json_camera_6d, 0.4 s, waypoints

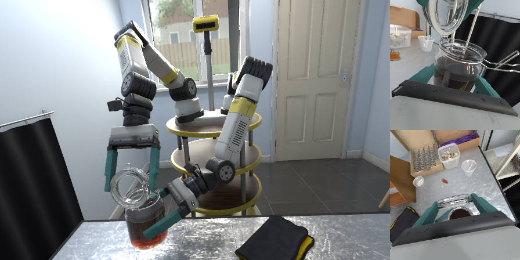R -149 130 460, 2 94 -34, -99 7 12, 94. L -138 245 541, -83 46 -31, -45 -21 87, 104. Camera 432, -9 -96 -28
{"right": {"position": [-0.149, 0.130, 0.460], "rotation": [-0.137, -0.333, -0.933, -0.990, 0.068, 0.121], "gripper": 0.094}, "left": {"position": [-0.138, 0.245, 0.541], "rotation": [-0.332, -0.863, -0.382, -0.445, -0.214, 0.870], "gripper": 0.104}}

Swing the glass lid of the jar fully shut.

{"right": {"position": [-0.144, 0.138, 0.501], "rotation": [-0.128, -0.295, -0.947, -0.992, 0.056, 0.116], "gripper": 0.091}, "left": {"position": [-0.138, 0.245, 0.540], "rotation": [-0.332, -0.862, -0.384, -0.449, -0.213, 0.868], "gripper": 0.094}}
